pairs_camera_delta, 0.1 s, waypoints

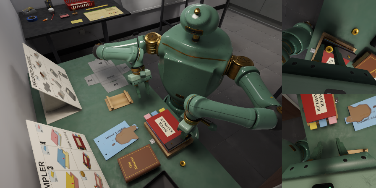R 14 -1 889, 20 89 42, -86 36 -36, 44. L 207 184 775, 0 68 73, -72 51 -47, 31. Base. Camera 773, 0 -68 -74

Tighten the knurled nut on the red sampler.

R: position x=+0 y=+1 z=-1 rotation rx=+0.1 ry=+0.0 rz=+0.1 | L: position x=-1 y=+0 z=+0 rotation rx=+0.0 ry=-18.9 rz=-20.9 grip=-18 | base forward=+0 left=+0 turn_left=+0.0
